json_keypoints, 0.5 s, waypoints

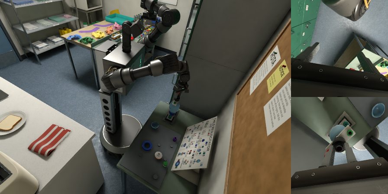R 497 42 998, 0 0 -100, -67 -74 0, 29. L 75 380 1361, -6 14 -99, -99 -12 4, 110. Base. Camera 484 -893 1807, -19 69 -69, 93 35 9
{"right": {"points": [497.1, 41.2, 1117.7, 513.4, 59.8, 997.7, 480.4, 23.3, 997.7]}, "left": {"points": [81.7, 362.8, 1479.7, 10.3, 372.7, 1363.8, 139.3, 387.7, 1358.5]}, "base": [0.0, 0.0, 0.000]}

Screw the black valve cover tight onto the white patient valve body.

{"right": {"points": [497.2, 42.3, 1118.2, 488.4, 65.2, 998.2, 505.2, 18.9, 998.2]}, "left": {"points": [82.2, 362.6, 1479.7, 10.8, 372.4, 1363.8, 139.9, 387.4, 1358.5]}}
